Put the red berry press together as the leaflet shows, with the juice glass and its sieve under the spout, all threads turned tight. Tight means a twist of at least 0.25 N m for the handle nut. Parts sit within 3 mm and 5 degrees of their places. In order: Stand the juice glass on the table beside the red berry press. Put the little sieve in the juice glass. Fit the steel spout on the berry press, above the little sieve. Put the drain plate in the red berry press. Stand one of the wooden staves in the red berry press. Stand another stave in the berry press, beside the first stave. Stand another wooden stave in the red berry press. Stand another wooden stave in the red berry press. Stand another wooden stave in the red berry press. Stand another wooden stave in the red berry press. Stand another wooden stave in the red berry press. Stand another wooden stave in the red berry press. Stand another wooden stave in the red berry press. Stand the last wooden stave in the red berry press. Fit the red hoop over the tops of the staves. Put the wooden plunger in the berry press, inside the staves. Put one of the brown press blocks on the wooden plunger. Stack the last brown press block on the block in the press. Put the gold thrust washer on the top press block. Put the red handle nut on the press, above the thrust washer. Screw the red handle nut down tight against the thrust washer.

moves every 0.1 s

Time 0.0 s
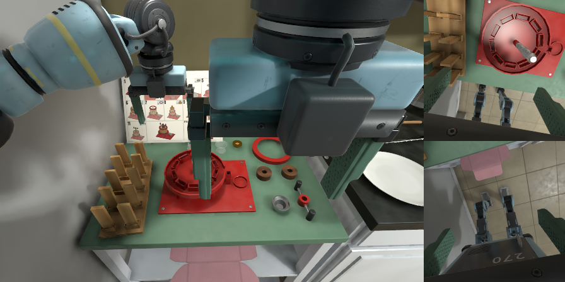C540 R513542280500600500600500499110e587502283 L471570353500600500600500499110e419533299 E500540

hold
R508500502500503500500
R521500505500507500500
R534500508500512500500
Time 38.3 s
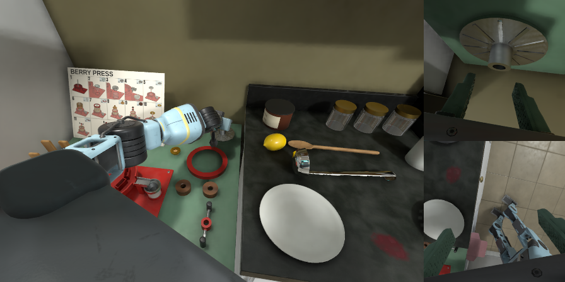C543 R597542251500600500528500404110e627523191 L513640428530564570408500539050e448581334 E533543

L499518498
L499522499
L499519500
L500511500
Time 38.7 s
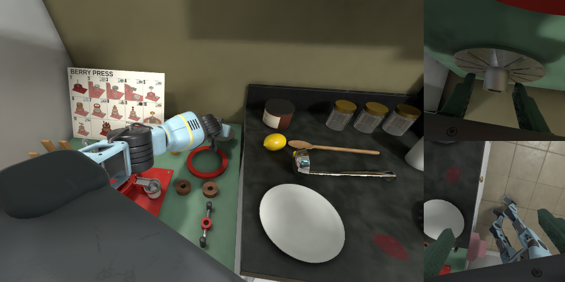C543 R597542251500600500528500404110e627523191 L513648427530564570408500540050e453584332 E533543

L500503500
hold
L500500500500500500460
L500501500500500500460
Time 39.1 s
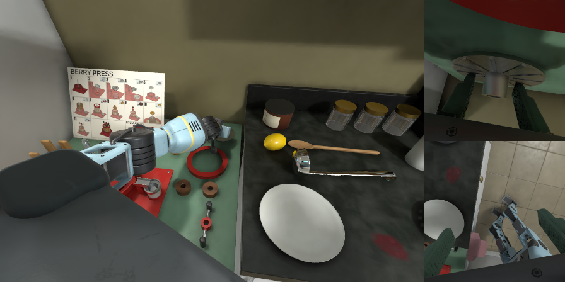C543 R597542251500600500528500404110e627523191 L513649427530564570408500539043e453584331 E533543

L500500500500500500460
L500500499500500500470
L500500500500500500500
hold
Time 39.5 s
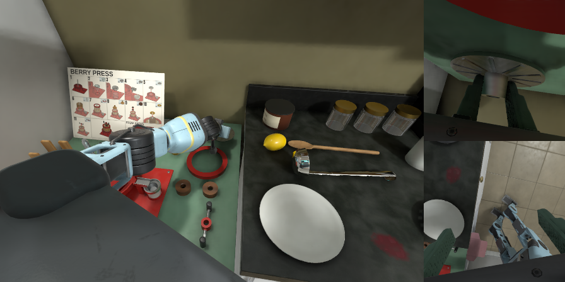C543 R597542251500600500528500404110e627523191 L513649427530564570408500539029e453584331 E533543

hold
L500494500
L499487499500501500500
L491476496500503500500
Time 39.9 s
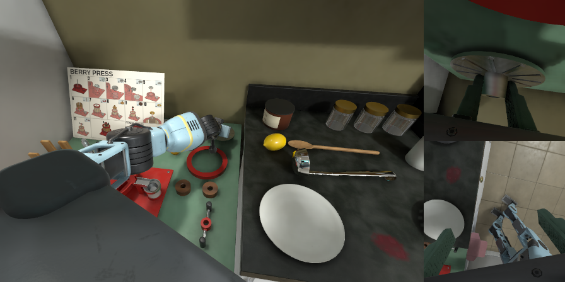C543 R597542251500600500528500404110e627522191 L513647427531565570408500540029e450584332 E533543

L481468490500506500500
L472465485500509499500
L467465482500511499500
L464465480500513500500
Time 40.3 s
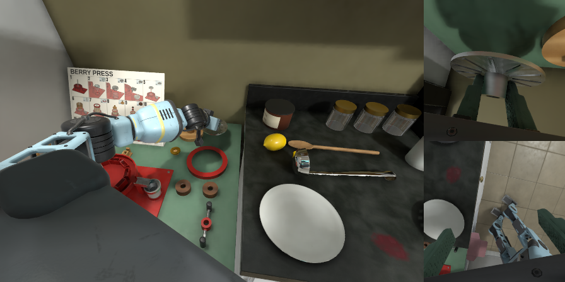C543 R597542251500600500528500404110e627523191 L502633421539564566414500551029e426577334 E533543

L465465480500513500500e446469494
L464465481500512500500
L464464481500512499500
L464465480500512499500
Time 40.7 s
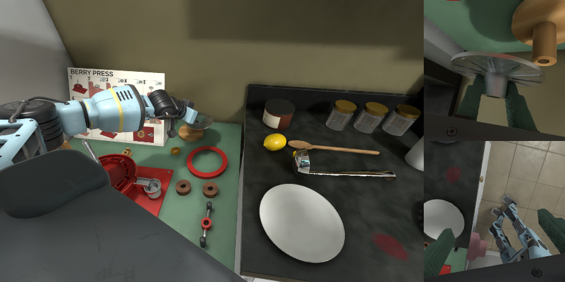C543 R597542252500600500528500404110e627523191 L486618413551565557425500566029e403564330 E533543

L464465481500512500500
L464465481500512500500
L462466480500512499500
L459475478501513499500
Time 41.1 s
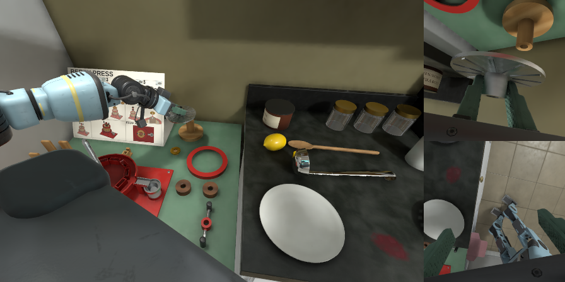C543 R597542252500600500528500404110e627523191 L470604404560565547439500579029e387554320 E533543

L455486477501513500500
L454489476500512500500
L453485476500512499500
L454483476500512499500
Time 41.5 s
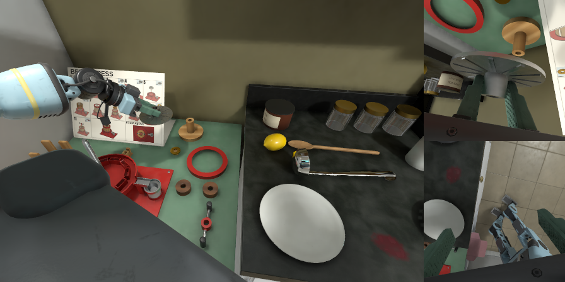C543 R597542252500600500528500404110e627523191 L450598393568565534455500589029e375547308 E533543

L454483476500512500500
L454483476500512500500
L454482476500512499500e488492479
L454482476500512499500
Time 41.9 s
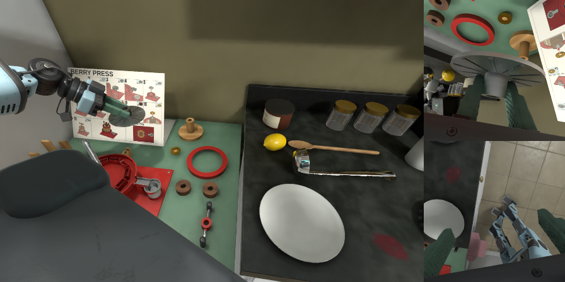C543 R597542252500600500528500404110e627523191 L430592382573565521472501596029e369541298 E533543

L455483476501512499500
L461486479500510500500
L469488484500508500500
L482492491
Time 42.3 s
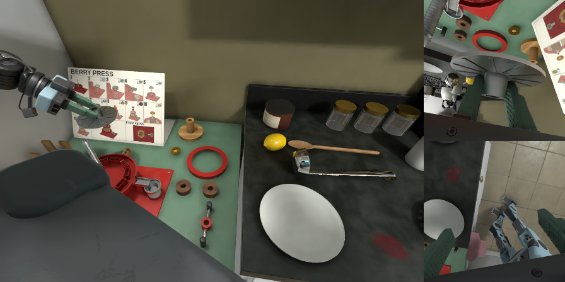C543 R597542251500600500528500404110e627523191 L414586373576565509488500599029e366539292 E533543

hold
hold
hold
L501498488
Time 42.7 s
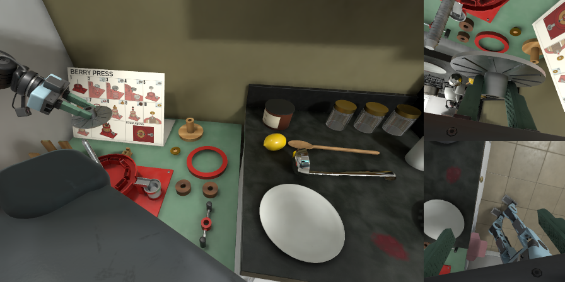C543 R597542251500600500528500404110e627523191 L412585372576564509488500599029e366538291 E533543

L502498474
L502497465500500499500
L503497463
L503498466e493493469
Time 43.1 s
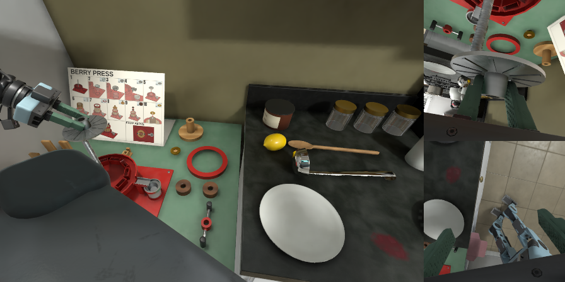C543 R597542252500600500528500404110e627523191 L413585357576564509488500599029e362534279 E533543

L502500471
L501505483
L500510494
L500513500
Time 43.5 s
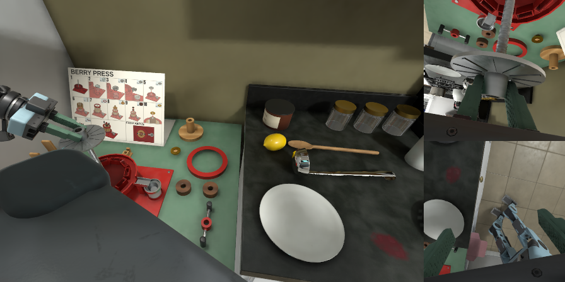C543 R597543252500600500528500404110e627523191 L414588351576564509488500599029e361533272 E533543

L500515501
L500520500
L500526500
L499530500
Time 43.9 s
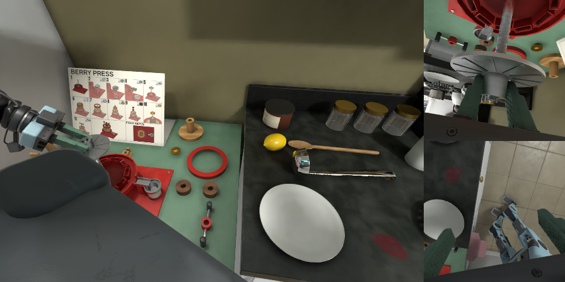C543 R597543252500600500528500404110e627523191 L414599351576564509489500599029e361535275 E533543

L499532499
L500533499
L500533499
L499533499500500501500
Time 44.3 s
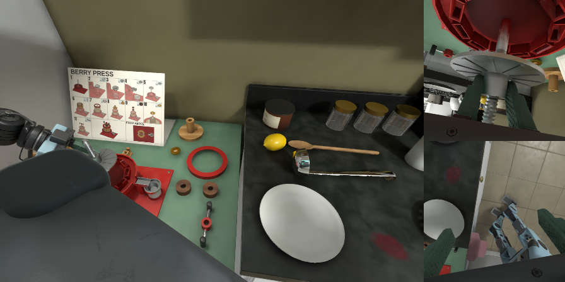C543 R597542252500600500528500404110e627523191 L414614351577564509488500599029e362539280 E533543

L499533499
L499532500
L499531499
L499527499
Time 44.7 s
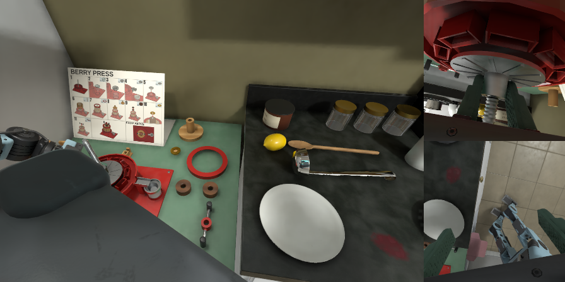C543 R597543252500600500528500404110e627523191 L414628351576564509488500599029e364543286 E533543

L499521499
L499511499
hold
hold
L499500499
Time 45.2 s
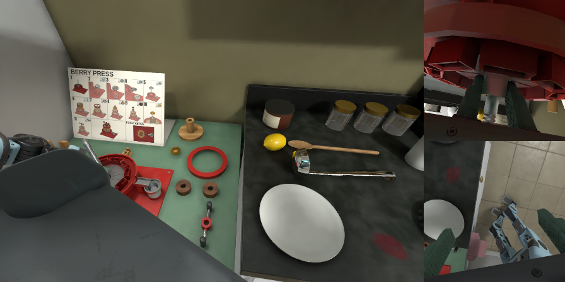C543 R597543252500600500528500404110e627523191 L414633351576564509488500599029e365545289 E533543

L499501499500501500517
hold
hold
hold
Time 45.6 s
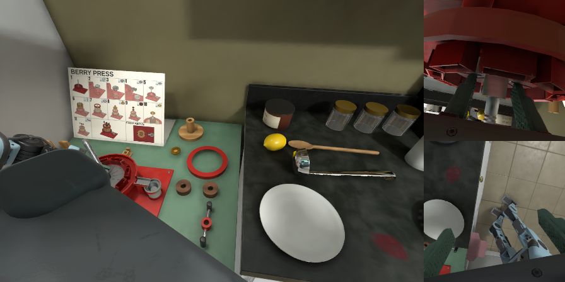C543 R597543252500600500528500404110e627523191 L414633351576564509489500599046e365546290 E533543

L499498500
L490491499e496500489
L479483498500500501478e494497484
L473480501499501506500
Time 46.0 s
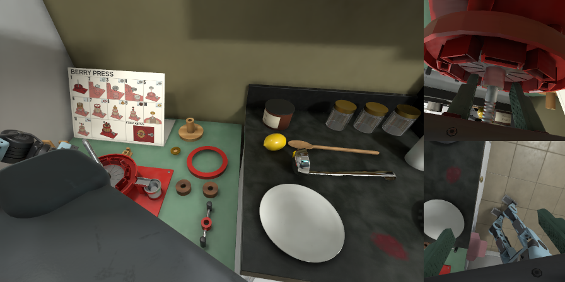C543 R597543252500600500528500404110e628523191 L407628351575566508489500599035e364545286 E533543

L472481505498502511500
L473484508498503515500
L474486510498504517500
L474487511499504518500
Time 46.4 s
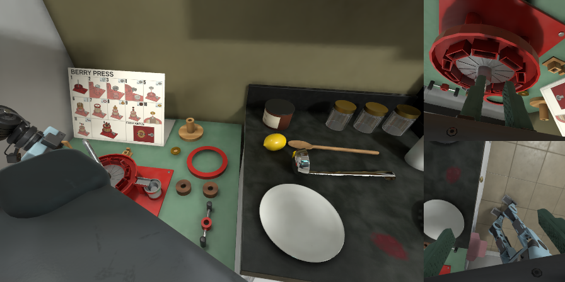C543 R597543252500600500528500404110e627523191 L395621354558581503494500600024e363539285 E533543

L474488511499504518500
L473491511499503518500
L472494512499503518500
L471497512500504517500
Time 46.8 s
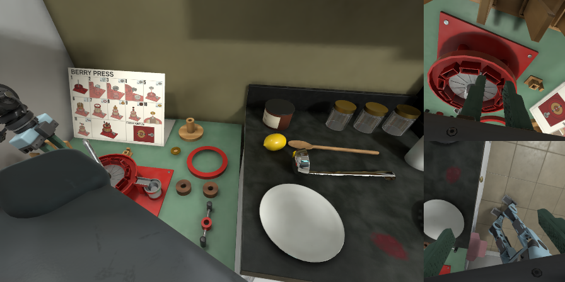C543 R597543252500600500528500404110e627523191 L383617360534594500499500600024e365536288 E533543

L470500513500504517500
L469501513500504518500
L471501513500504518500
L475500510500503515500
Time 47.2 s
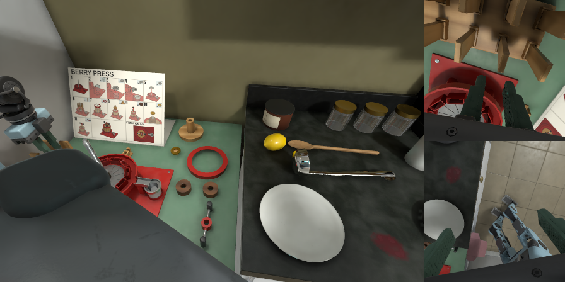C543 R597543252500600500528500404110e627523191 L370618365508600499505501600024e367536293 E533543

L481500508501502511500
L490500504501501506500
hold
L500500500
hold
